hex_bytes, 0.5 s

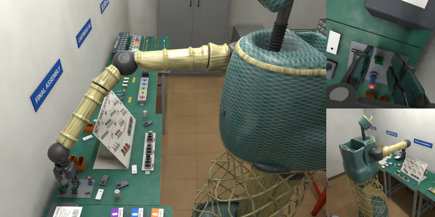R -432 1026 748, 1 100 0, -100 1 1, 38. Base. Camera 1104, 0 60 80, 100 0 0

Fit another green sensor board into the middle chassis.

7FB80E991800800800A97800800800
